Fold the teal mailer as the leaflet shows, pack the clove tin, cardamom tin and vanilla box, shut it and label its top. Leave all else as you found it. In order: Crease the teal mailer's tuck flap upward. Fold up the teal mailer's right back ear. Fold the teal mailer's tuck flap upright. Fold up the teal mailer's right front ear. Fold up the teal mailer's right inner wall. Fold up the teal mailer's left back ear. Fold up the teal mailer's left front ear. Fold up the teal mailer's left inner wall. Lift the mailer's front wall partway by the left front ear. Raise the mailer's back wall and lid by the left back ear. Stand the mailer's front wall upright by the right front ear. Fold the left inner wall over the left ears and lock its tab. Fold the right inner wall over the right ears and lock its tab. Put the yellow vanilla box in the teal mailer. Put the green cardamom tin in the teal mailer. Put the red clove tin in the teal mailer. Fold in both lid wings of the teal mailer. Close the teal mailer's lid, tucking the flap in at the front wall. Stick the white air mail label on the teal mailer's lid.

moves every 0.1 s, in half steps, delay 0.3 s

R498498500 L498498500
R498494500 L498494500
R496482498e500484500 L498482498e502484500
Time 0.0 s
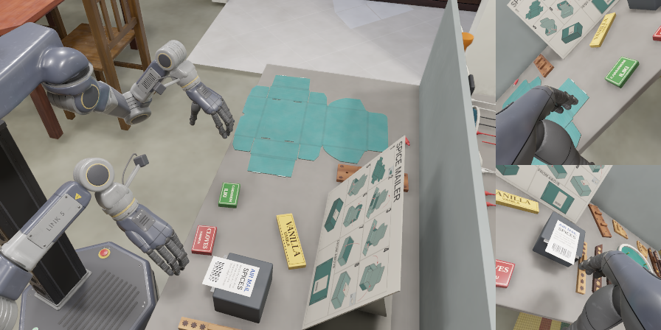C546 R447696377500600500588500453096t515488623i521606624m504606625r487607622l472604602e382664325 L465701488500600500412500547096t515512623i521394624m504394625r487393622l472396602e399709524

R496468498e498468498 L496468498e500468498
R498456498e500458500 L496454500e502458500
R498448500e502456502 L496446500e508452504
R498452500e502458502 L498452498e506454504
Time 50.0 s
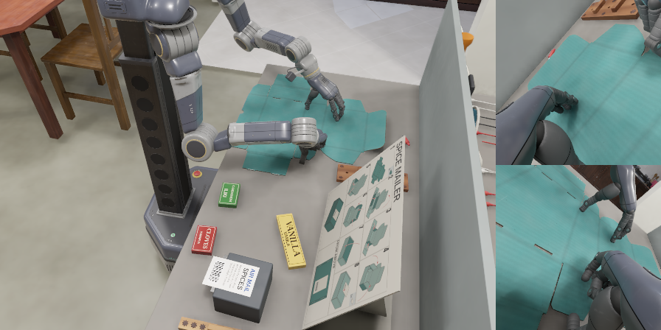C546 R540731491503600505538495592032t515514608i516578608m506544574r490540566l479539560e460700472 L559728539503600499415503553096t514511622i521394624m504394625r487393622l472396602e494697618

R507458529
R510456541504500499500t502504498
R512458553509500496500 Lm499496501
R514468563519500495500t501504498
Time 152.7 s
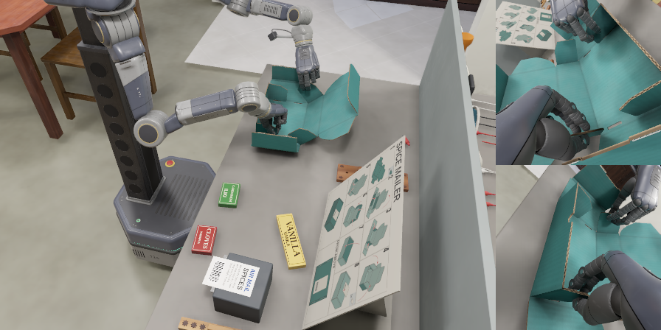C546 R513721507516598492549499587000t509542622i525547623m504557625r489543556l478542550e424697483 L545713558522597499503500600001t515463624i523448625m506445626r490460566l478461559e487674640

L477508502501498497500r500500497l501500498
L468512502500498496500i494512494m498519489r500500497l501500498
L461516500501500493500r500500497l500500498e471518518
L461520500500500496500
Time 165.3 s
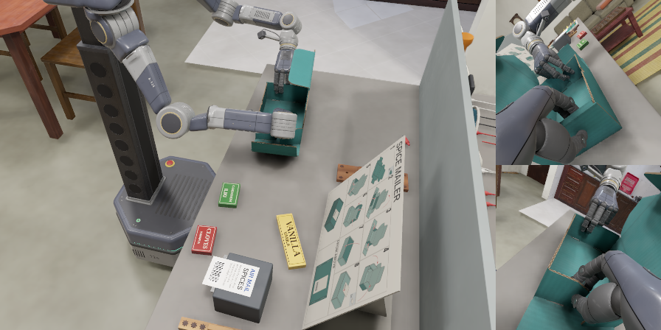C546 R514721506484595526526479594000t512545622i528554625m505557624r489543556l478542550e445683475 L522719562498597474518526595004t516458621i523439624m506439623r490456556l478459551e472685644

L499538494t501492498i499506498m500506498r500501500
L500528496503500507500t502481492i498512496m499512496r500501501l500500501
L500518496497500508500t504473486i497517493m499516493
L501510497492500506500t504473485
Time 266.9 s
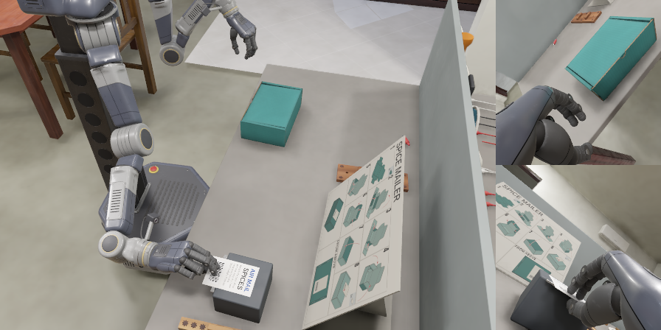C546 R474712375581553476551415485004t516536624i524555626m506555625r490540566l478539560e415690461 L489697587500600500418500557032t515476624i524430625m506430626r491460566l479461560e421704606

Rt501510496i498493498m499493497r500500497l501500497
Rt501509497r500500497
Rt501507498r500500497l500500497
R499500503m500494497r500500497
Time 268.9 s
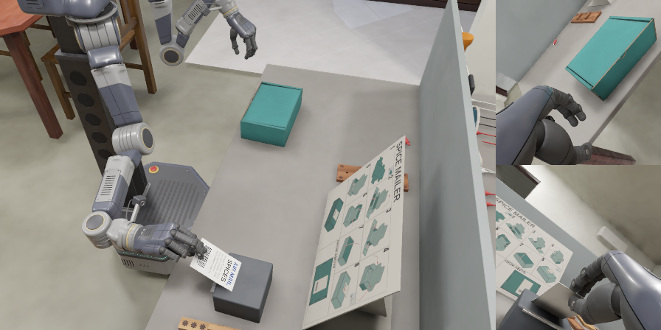C546 R468697377581553476551415485000t515541624i523552625m506552625r490543556l478542551e414692465 L489697587500600500418500557032t515476624i524430625m506430626r491460566l479461560e421704606

R522470590501492502500 L512498485500512500500
R531470602500492506500 L513496483501516502500
R537474601502492510500 L518496479503518501500
R541478600504494516500 L518496474503520501500
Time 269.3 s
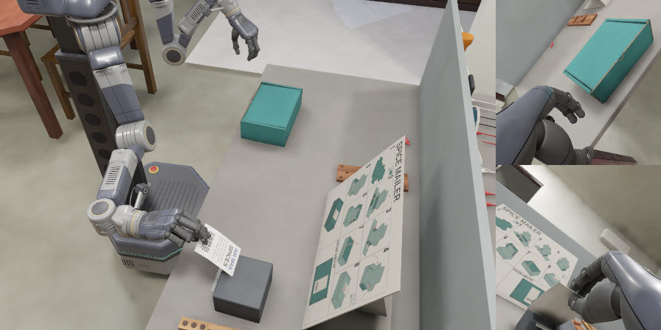C546 R470693387582554478552416486000t515541624i523552625m506552625r490543556l478542550e414696472 L490696584500600501421499562043t515482624i524424625m506424626r491460566l479461560e424704606

R545482601503496520500 L518496474503520501500
R547484600503496520500 L520496474502520499500
R547484600503494520500 L520496474502520499500
R547486600504494522500 L518496474502518499500
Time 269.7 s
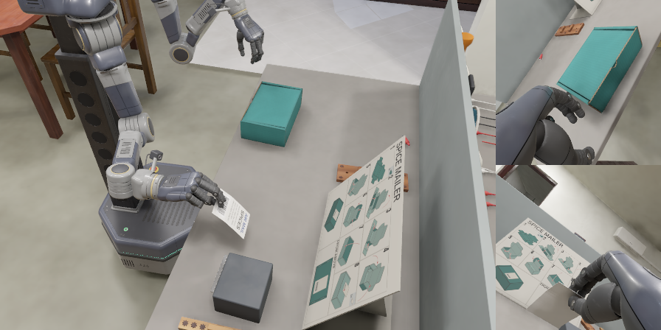C546 R479688410576562483561422487000t515541624i523552625m506552625r490543556l478542550e410702487 L494696579499600503431497572043t515482624i524424625m506424626r491460566l479461560e431703606

R548486597504496524500 L518494474503518501500
R548486597504496522500 L518494474503520501500
R549488599506496521500 L520496474503520501500
R547488600506498523500 L518496474502520499500
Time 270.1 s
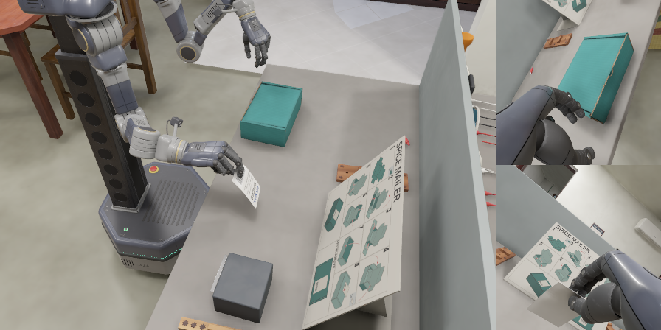C546 R489686432565575487574434487000t515541624i523552625m506552625r490543556l478542550e405704496 L499695573499600505442495582043t515482624i524424625m506424626r491460566l479461560e439701606

R547488600504498522500 L518496474502520499500
R543488599502498518500 L518496474503518501500
R539492601503498514500 L520496474503518501500
R533496603501500504500 L518496474502520499500
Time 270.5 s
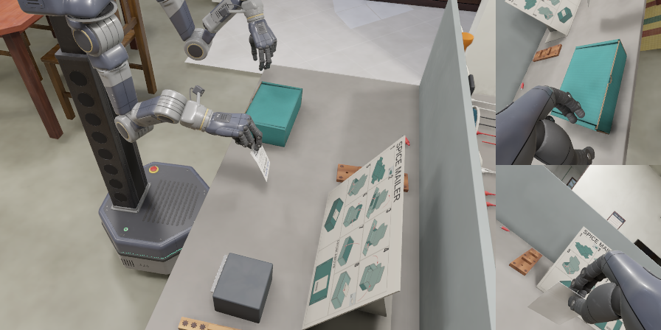C546 R500684454551585491584448487000t515541624i523552625m506552625r490543556l478542550e406704497 L504694567499600508456493589043t515482624i524424625m506424626r491460566l479461560e446697605

R524500606497502492500 L518494472502520499500
R512506608495506481500 L518494472503520501500
R502510606493508470500 L518496474503520501500
R496512595492508467500 L516496475502518499500
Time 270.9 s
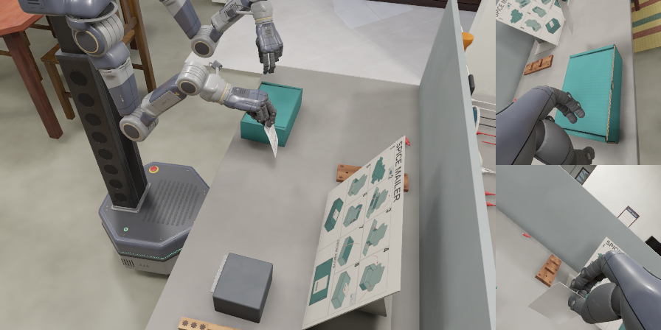C546 R508683477545589492588454487000t515541624i523552625m506552625r490543556l478542550e410703498 L509694561500600510470491595043t515482624i524424625m506424626r491460566l479461560e453694603

R493512579493506469500 L517496477500516500500
R494514570493506469500 L517496477500516500500
R494514566493508470500 L515496477502516499500
R492512567493506470500 L513496478503516501500
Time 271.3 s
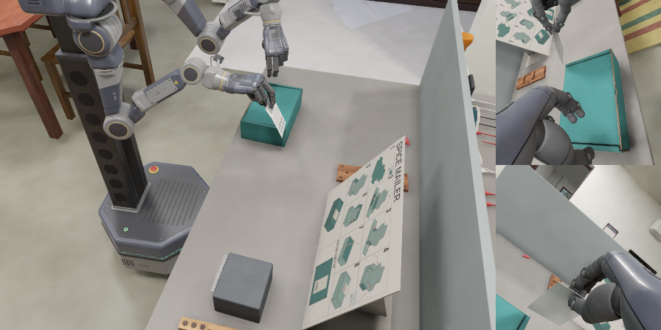C546 R509685499562577485575436486000t515541624i523552625m506552625r490543556l478542550e394704501 L513693555501599512484488598043t515482624i524424625m506424626r491460566l479461560e460689601

R492514567493506469500 L515496477503516501500
R494516570494508466500 L517496477502516499500
R493526569495508468500 L516496475502518499500
R494544564493506470500 L516494475503518501500
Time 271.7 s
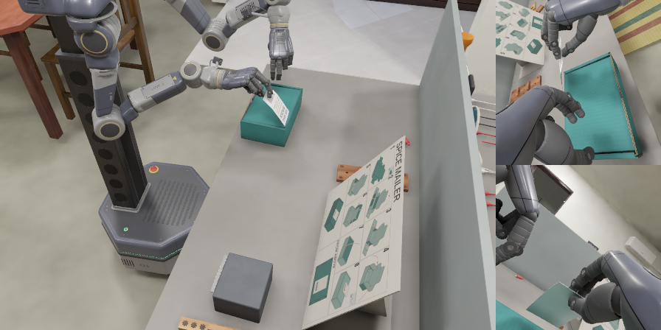C546 R509688513577560478559420486000t515541624i523552625m506552625r490543556l478542550e385704499 L517692550501599513497487599043t515482624i524424625m506424626r491460566l479461560e465684598

R492550548496504476500 L518494474503518501500
R487540524 L519496472502520499500
R484532508 L516496475502518499500
R482530502502500506500 L512496481502514499500
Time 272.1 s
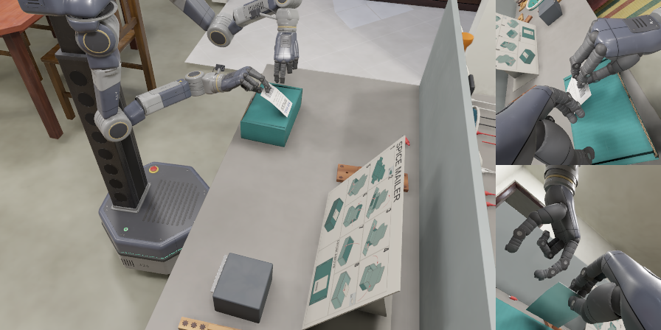C546 R508695528587540472538408488000t515541624i523552625m506552625r490543556l478542550e389704498 L521691545502599515510485598043t515482624i524424625m506424626r491460566l479461560e471678595

R486528503502500512500 L509496484502512499500
R489526504504500516500 L509496484500512500500
R492518503505500515500 L509496488500508500500
R496508501 L502498495
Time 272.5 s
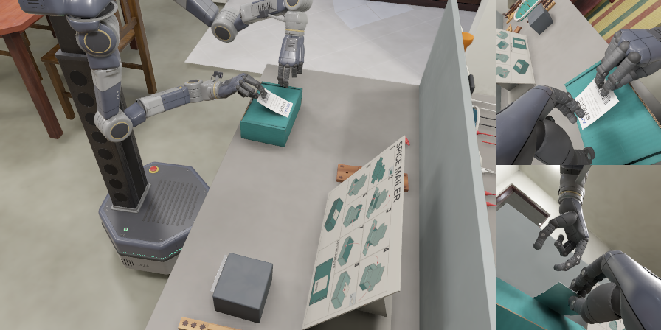C546 R505703530587540472538408487000t515541624i523552625m506552625r490543556l478542550e389704498 L525691540504599516523483596043t515482624i524424625m506424626r491460566l479461560e475671592

hold
L496500501500500500500
hold
hold
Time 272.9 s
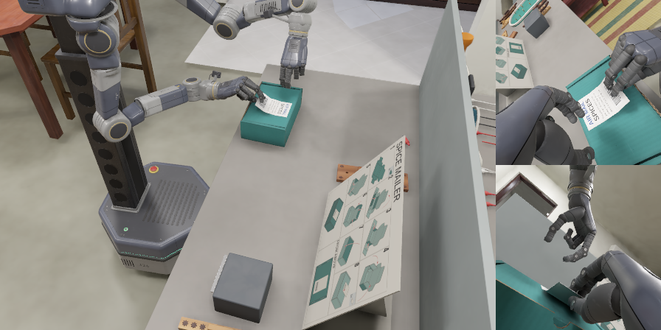C546 R504706531584548473545412485000t515541624i523552625m506552625r490543556l478542550e388704497 L527690538505599517527483595043t515482624i524424625m506424626r491460566l479461560e477668589

Ri499494498m500494497
R499498498
hold
hold
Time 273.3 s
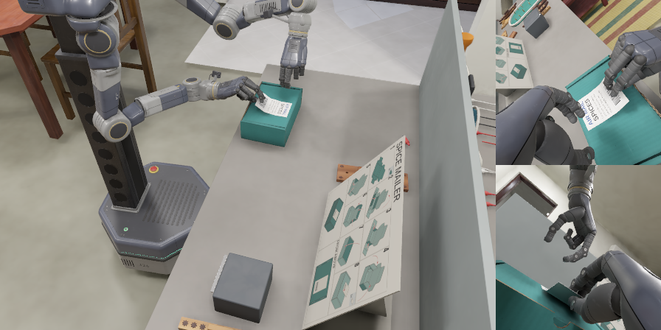C546 R504706531584548473545412485000t515541624i523552625m506552625r490543556l478542550e388704497 L527691538505598517527483595043t515482624i524424625m506424626r491460566l479461560e477668590

R496500499 L491510488494500502500
R494500500 L484524474488500502500
R492500501 L478536463484500504500
R492498503 L474544458482500504500
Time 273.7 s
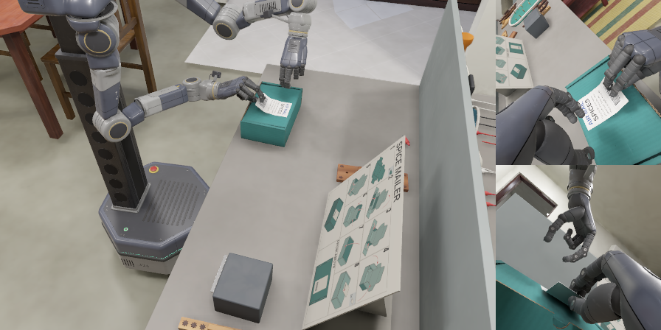C546 R504706530584548473545412485000t516541624i524552626m507552625r490543556l478542550e388704497 L527691537505599516527483595043t515482624i524424625m506424626r491460566l479461560e477668590

R494498502 L476556462482500504500
L482562473488500502500
L491550488494500502500
L497532497
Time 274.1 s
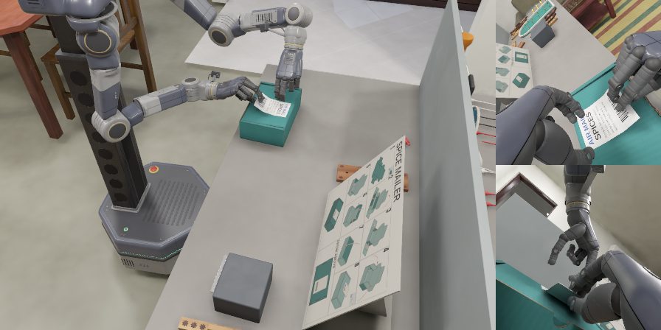C546 R503706531584548473545412485000t516540624i524552626m507552625r490543556l478542550e388704497 L522700529501600504528496596043t515482624i524424625m506424626r491460566l479461560e473674588

L498522501
L497520503m500499500
L497522503
hold
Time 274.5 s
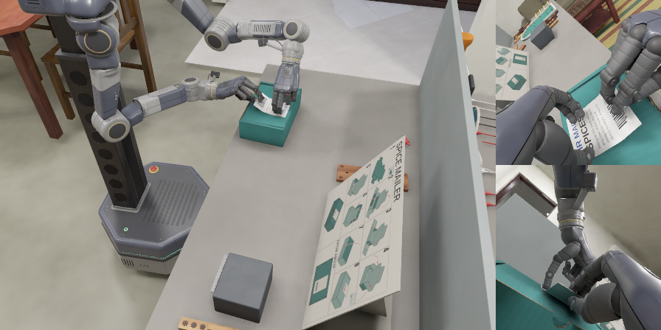C546 R503706531584548473545412485000t516540624i524552626m507552625r490543556l478542550e387704497 L520709526500600500528500596043t515483624i524424625m506425625r491460566l479461560e469678588

Lm500498501
Li500500501
Rt501506498i499496499m499496498
Rt500502499i500499499m500499499
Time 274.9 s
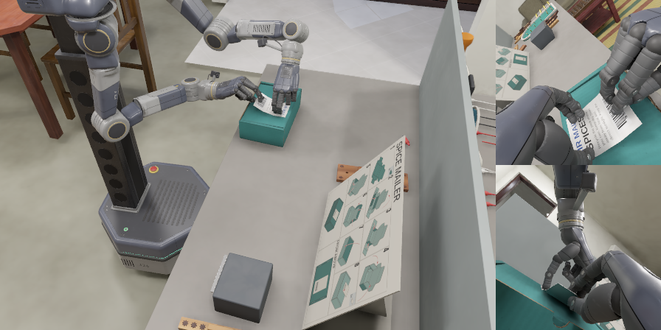C546 R503706531584547473545412485000t516540624i524552625m507552625r490543556l478542550e388704497 L520709526501600499528500596044t515483624i524424625m506425625r491460566l479461560e469678588

R498496501t500499500i500501500m500501500 Lm500497501
Rt500498500i500502500m500502500
Rt500497500i500504500m500504500 Lt500499500
R498498501t500496500i500505500m500505500 Li500499500
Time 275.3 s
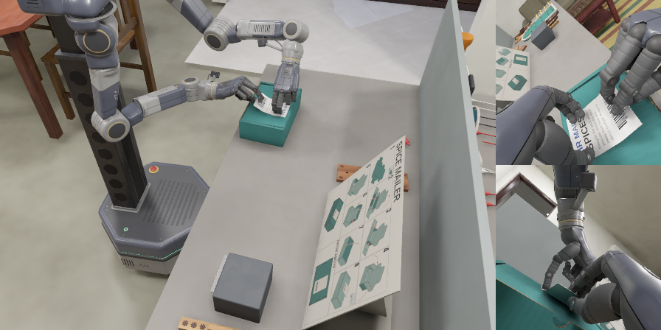C546 R503706531584548473545412485000t515540624i524552625m507552625r490543556l478542550e388704497 L520709526500600499528501596044t515483624i524424625m506425625r491460566l479461560e469678588

Rt500492500i500509500m500509500r500498504l500498504
R500498500t500492499l500499503 Lt500498501
Rt500493499r500498507l501498506
Rt500495499r500499504l500500503 Lm499497501
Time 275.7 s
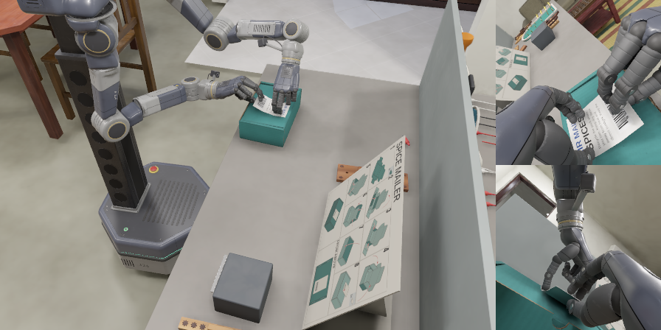C546 R502706531584548473545412485007t515535624i524556625m507557625r490543556l478542551e388704497 L520709526500600499528501596044t515483624i524424625m506424625r491460566l479461560e469678588

Rr500500504l500500503
R496500501t499499500r500500502l500500502
R491500503t499501500r500500502
R484500504r500500502 Lt500499500
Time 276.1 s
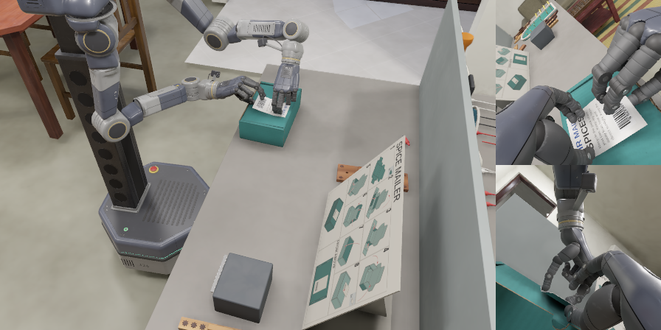C546 R503706531584547473545412485021t515526624i524562625m507563625r490541562l478540556e388704497 L520709526501600500528500596044t515482625i524424625m506424625r491460566l479461560e469678588

R473498508t499502500l501500501
R459498515r500499501 Lm500498501
R440494509
R422490496t500501500l500499501 Lm500498502
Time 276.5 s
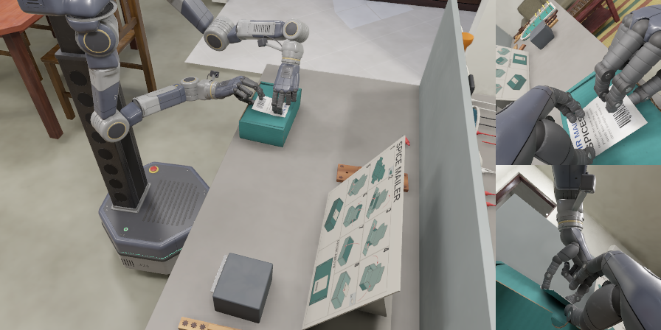C546 R501706531584547472545412485020t516528624i524563625m507563625r490541565l478540558e387704497 L521709526501600500528500596044t516482625i524423625m506423625r491460566l479461560e469678588

R438490487t500502500 Lt498499499i499500500
R476496492 Lm501498502
hold
Rt500501500
